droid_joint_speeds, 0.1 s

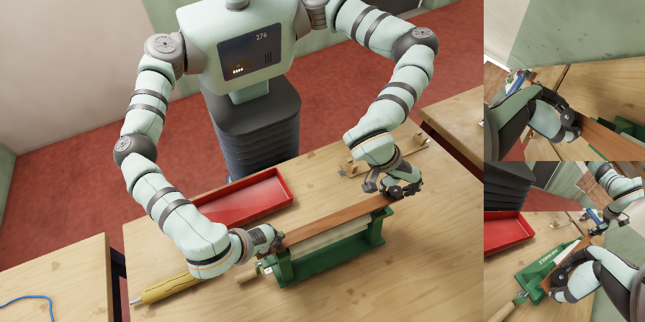R joints 76 45 -57 57 145 -100 -45, 570 -177 192, 0 0 -100, -17 98 0, 38, tips 13 14 104, 18 65 105, 3 65 105. L joints 86 37 -75 81 109 -136 173, 570 163 193, 0 0 -100, -42 -91 0, 38, tips 13 -14 104, 17 -64 105, 3 -64 105. Torso joints 291. Base. Camera 777 -208 796, -60 9 -80, 34 93 -15

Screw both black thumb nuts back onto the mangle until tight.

[-0.01, -0.01, 0.00, -0.01, -0.01, 0.00, -0.01, 0.65, 0.000, 0.010, 0.000, 0.000, -0.012, 0.000, 0.000, -0.013, 0.000, 0.04, 0.01, -0.09, -0.01, -0.01, 0.11, -0.05, 0.65, 0.000, -0.015, 0.000, 0.000, 0.013, 0.000, 0.000, 0.013, 0.000, 0.004, 0.000, 0.000, 0.00]
